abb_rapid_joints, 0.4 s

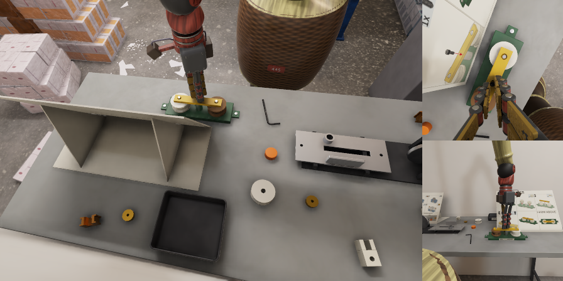R joints 23 8 37 102 0 33 -144, 473 -190 77, -1 0 -100, -86 -52 1, 8. Torso joints 243. Camera 865 0 567, -46 -20 -87, -29 96 -7
MoveAbsJ [23.3,8.2,37.5,101.6,-0.2,32.9,-144.4], vmax, fine, tool0;
g_MoveTo 8.5;
Set_torso [242.7];

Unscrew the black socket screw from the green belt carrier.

MoveAbsJ [23.3,8.4,37.5,101.5,-0.2,32.8,-144.4], vmax, fine, tool0;
g_MoveTo 32.6;
